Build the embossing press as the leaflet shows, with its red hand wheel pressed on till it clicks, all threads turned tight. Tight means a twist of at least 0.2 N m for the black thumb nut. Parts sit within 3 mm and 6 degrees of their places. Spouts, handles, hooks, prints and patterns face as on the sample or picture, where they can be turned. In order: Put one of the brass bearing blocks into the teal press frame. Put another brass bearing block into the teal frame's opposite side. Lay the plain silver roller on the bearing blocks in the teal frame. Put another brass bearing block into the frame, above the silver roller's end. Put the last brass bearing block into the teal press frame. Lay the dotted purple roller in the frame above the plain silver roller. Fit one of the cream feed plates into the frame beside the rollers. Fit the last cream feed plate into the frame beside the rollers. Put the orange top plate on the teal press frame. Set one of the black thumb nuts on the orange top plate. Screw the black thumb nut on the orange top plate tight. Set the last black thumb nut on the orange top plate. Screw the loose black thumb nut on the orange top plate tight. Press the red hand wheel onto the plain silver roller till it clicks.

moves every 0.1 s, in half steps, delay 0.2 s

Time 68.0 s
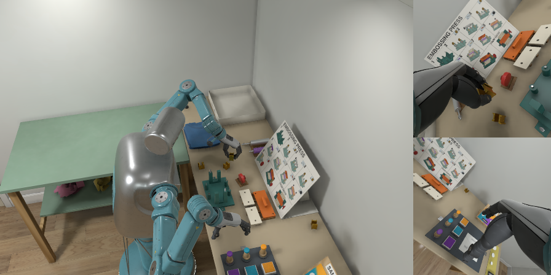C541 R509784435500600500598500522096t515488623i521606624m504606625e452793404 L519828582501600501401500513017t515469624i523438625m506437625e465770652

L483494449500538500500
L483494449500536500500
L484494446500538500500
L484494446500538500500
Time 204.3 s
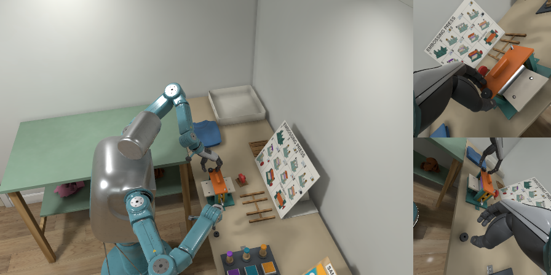C541 R497839487500600501532499595037t515521624i524573625m506573625e451795404 L492834566501600500400501497046t518486625i524425626m506425626e448762632

L498500501t500493500
hold
hold
Lt500497500i500504500m500503500
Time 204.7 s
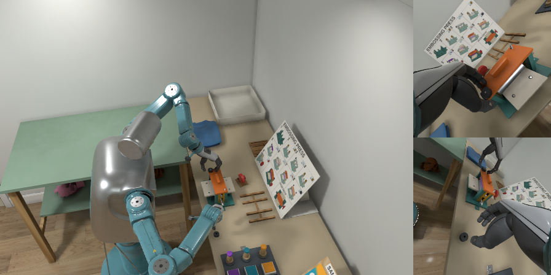C541 R497839487500600501532499595037t515521624i524573625m506573625e451795404 L491834566501600500400501497043t515483625i524425626m506425626e448762633

L499500503t500495500i500505500m500505500
Lt500495500
L501500502t500496499i500503499m500502499
Lt500498500i500500499m500501500
hold
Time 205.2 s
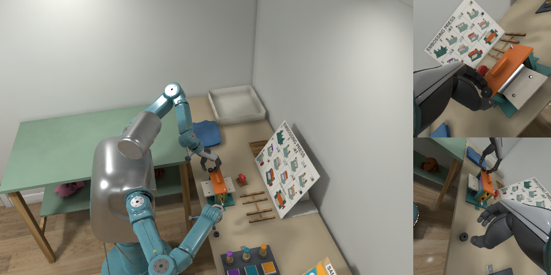C541 R497839487500600501532499595037t515521624i524573625m506573625e451795404 L491834566501600500400501497035t516479625i524429626m506429626e448762633

Lt499499500i500502500m500502500
Lt499495500m500505500
Li500503501
Lt500495500i500504500m501505500
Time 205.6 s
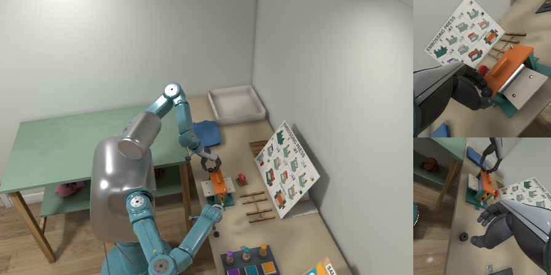C541 R497839487500600501532499595037t515521624i524573625m506573625e451795404 L492834566501600500400501497032t515477625i524430625m506430625e448762633

Lt501500500i500505500m501505500
Lt500501500i500506500m500505500
Li500505500m500505500
Li500499500m500506500
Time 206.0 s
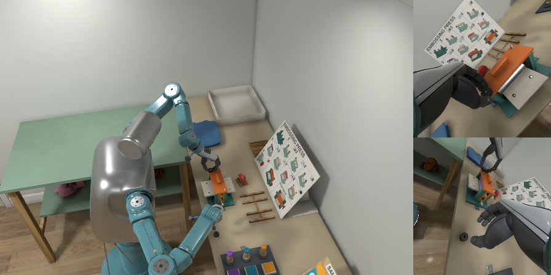C541 R497839487500600501532499595037t515521624i524573625m506573625e451795404 L491834566501600500400501497022t515473625i524435625m507436625e448762633

Lt500497499i500502499m500501499
Lt501489497i499506498m499503497
Lt502481495i498511497m499507496
Lt502484496
hold
Li499510497
Lt501484496
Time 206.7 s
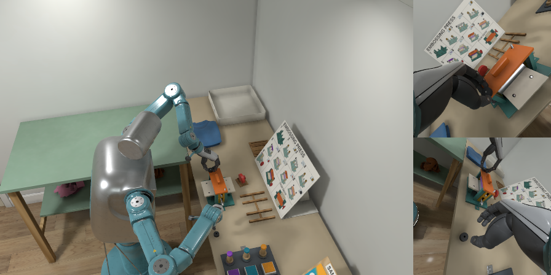C541 R497839487500600501532499595037t515521624i524573625m506573625e451795404 L492834566501600500400501497018t515471624i524438626m506440625e448762633

hold
Lt502483495i498510497
Li498511497m500507497
L499500498t502482495
L499500498500508500500t502482494i498511496
L501500497500544500500i498512496m500508497
L501500497499582503500t502479493m500509496e464524558
L499500496498594501500i498513495e462514547
L498502494500588500500t499479493
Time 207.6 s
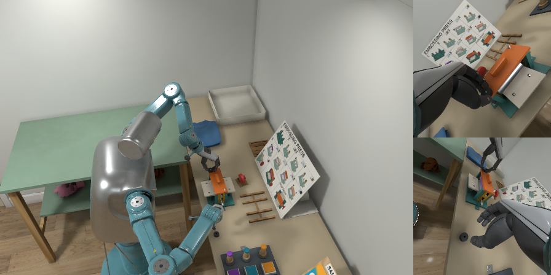C541 R497839487500600501532499595037t515521624i524573625m506573625e451795404 L492834566501600500400501503017t515471624i524437626m506440625e446764636

L498500494500582500500t497479493m500507497
L497500492498580501500
L497500492497578499500t493479493e514568517
L494500492500582500500e526598514
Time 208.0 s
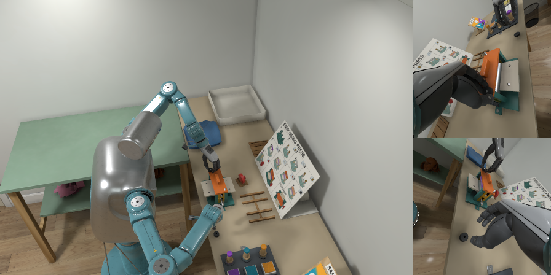C541 R497839487500600501532499595037t515521624i524573625m506573625e451795404 L492834567500600501425499566017t521471624i524437625m506443624e440768644

L493500493500594500500t490478493m500503498e541604492
L493500493498592501500
L491498494497558502500
Lt497480493i498515495m500499500
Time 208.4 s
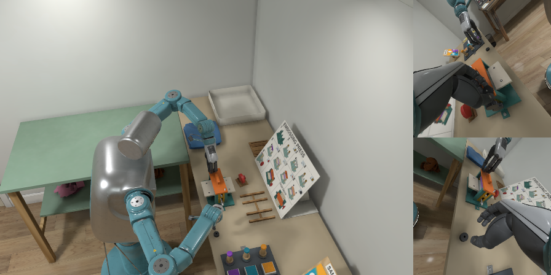C541 R497839487500600501532500595037t515521624i524573625m506573625e451795404 L493834566501600501475499597015t518470624i524437625m506445623e445785646

L489498498501506502500t504483495i498516495m500502500
hold
Lt504489497i499511497m500501500
Lt501497499i500502499m500500499
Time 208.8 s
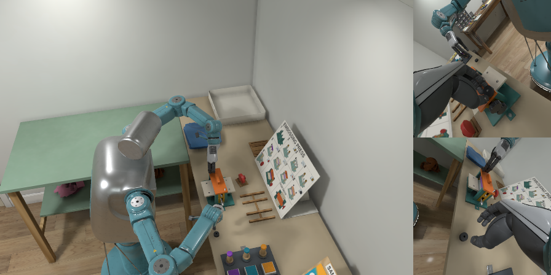C541 R497839487500600501532499595037t515521624i524573625m506573625e451795404 L493834566501600499499501600010t509466623i523437625m506446623e448789643

Lt500500499i500499500m500498500
Lt500501500i500498500m500498500
L492500498t501501500i500498500m500498500
Lt501501500i500498500m500497500
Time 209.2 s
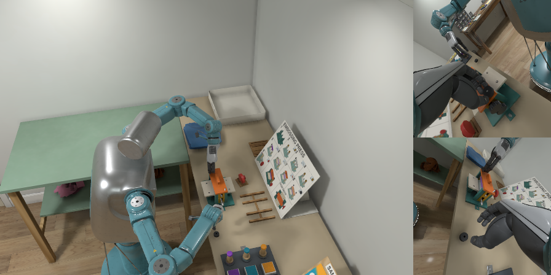C541 R497839487500600501532499595037t515521624i524573625m506573625e451795404 L493834565501600500500500600013t508469623i523436626m506445623e449789643

Lt503506500i500494499m500489500
Lt506508501i500495500m501486502
Lt508508501m501486502
Lt508506501i501499500m501495501
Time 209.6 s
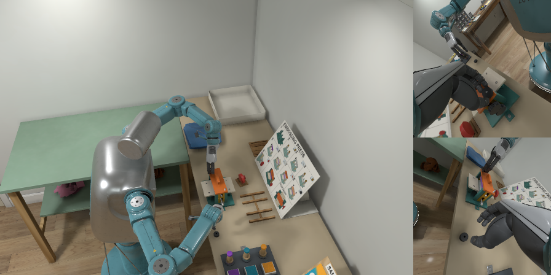C541 R497839487500600501532499595037t515521624i524573625m506573625e451795404 L492834565501600500500500600024t509473623i523432625m506437623e449789643

Lt503500501
Lt500498500m500502500
hold
L498500501
hold
